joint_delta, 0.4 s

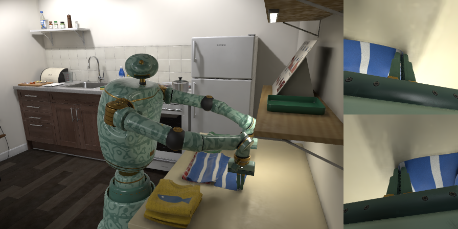R joints 90 14 -85 48 110 -100 -24, 658 -148 774, 0 0 -100, -100 0 0, 3. L joints 95 13 -96 48 116 -93 -27, 659 143 774, 1 1 -100, 100 -1 1, 4. Torso joints 215. Base. Camera 728 -1173 1392, -34 90 -27, 94 35 -2

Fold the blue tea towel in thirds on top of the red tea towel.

R498502500503500501501497 L498503499506498503502496 B500500500
